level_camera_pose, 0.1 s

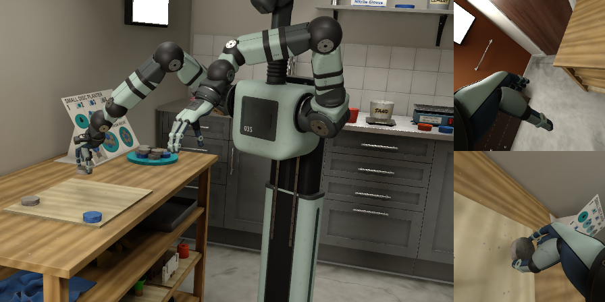R -450 461 1591, 0 100 1, -68 0 73, 31, tips 13 9 105, 12 68 105, 6 37 53, -9 35 48. L -84 271 1188, 0 100 0, 68 0 74, 81, tips 13 10 103, 18 -89 104, 3 -89 105, -11 -90 102. Base. Camera 549, 1 23 97, 100 -6 0
R387615648500600501432500573031t500500500i500500500m500500500r500500500 L479568547500600500568500574081t500500500i500500500m500500500r500500500 B500500500

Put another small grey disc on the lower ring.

R391615661501600501432500574016t501519497i502482497
